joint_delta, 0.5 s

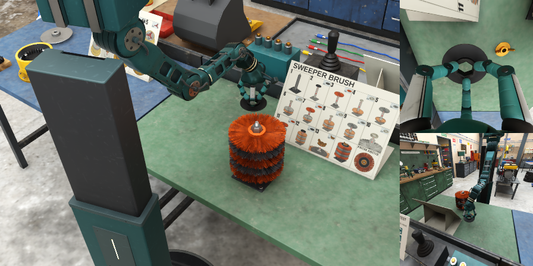R joints 20 30 63 -20 -58 -149, 568 -207 122, 0 0 -100, -70 72 0, 36, tips 0 -26 150, 22 13 150, -23 14 151. Torso joints 835. Base. Camera -794 -607 1217, 68 32 -66, 36 -93 -7

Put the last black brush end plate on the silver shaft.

R558433840548248393485t500528486i467481477m534480477
